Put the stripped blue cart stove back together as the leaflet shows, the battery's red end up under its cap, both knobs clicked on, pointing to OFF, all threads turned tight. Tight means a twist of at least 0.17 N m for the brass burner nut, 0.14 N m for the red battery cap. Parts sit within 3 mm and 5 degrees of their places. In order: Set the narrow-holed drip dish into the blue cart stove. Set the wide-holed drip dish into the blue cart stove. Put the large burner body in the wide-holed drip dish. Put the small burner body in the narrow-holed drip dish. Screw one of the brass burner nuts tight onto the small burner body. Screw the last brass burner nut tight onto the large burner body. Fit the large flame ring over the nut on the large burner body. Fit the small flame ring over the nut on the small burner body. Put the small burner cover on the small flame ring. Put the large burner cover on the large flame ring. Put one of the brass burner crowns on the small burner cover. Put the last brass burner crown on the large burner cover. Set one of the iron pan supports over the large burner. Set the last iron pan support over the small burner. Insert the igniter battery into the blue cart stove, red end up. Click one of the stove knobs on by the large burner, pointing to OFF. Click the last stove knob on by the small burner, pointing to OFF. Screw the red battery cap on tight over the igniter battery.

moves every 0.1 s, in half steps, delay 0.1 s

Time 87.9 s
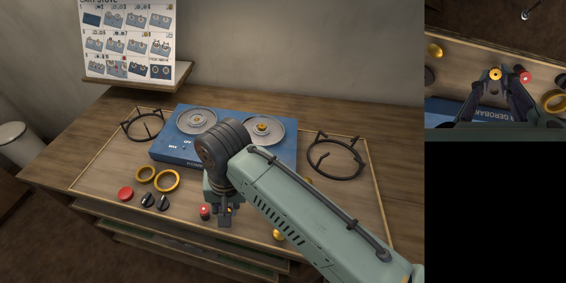C547 R499620305500600501400500501022e552572231

R476462585500462500500e487476594
R474474587502462499500e480478592
R473478590502462499500
R474480592502462499500
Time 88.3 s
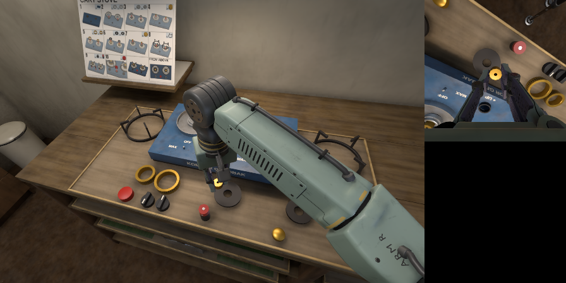C547 R493613323500600499404500473022e549567251

R474480592502464499500
R474480594502462499500
R476480591502462499500e461488577
R476480591502462499500e456484574
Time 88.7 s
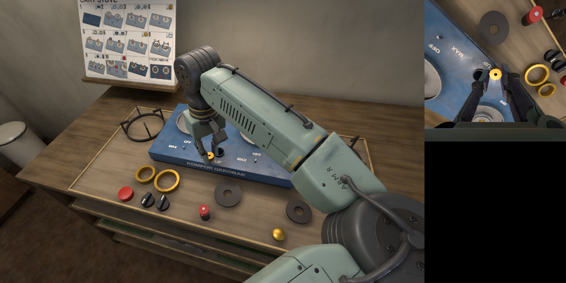C547 R488608342500600499415499448022e542565269

R474480592502462499500e453486571
R476482591502464499500e446486571
R476482591504464499500e445486565
R476480593504462499500e437488567
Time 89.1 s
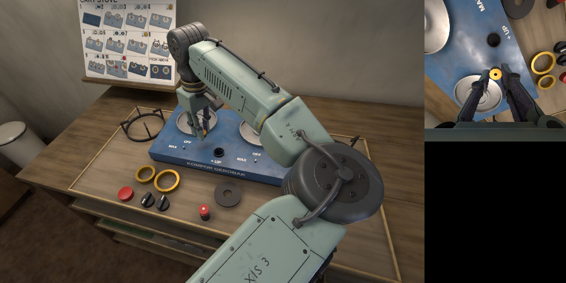C547 R482604361500600499432499427022e532562285

R475486589502462499500e435490562
R476494587502462499500
R482504570502466499500
R491514545504472499500
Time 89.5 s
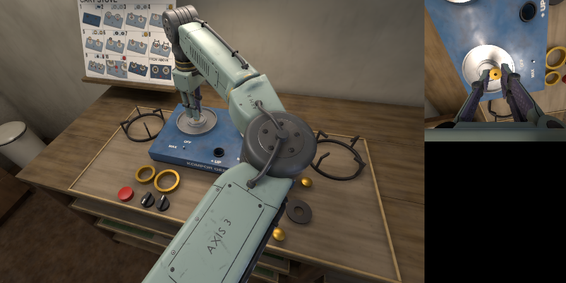C547 R477602379500600499454499411022e518560299

R496518522504482499500
R500512508502492499500
hold
hold
